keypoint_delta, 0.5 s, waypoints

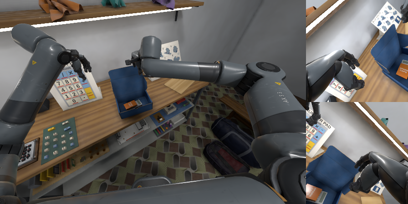R -85 314 517, -11 96 25, -39 -27 88, 47, tips 16 14 124, 26 78 125, 6 77 125, -13 40 66. L -347 304 454, -1 100 5, 9 5 -99, 45, tips 17 -16 124, 26 -77 125, 6 -79 125, -13 -40 67. Base. Head -6 49. Camera 1517, 0 76 65, 100 0 0

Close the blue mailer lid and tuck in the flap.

R465517566490497522499491510t500504500i500498500m500498500r500500501 L510568533513501510478500492t500498500i500502500m500503500r500500501 B500500500 E499500
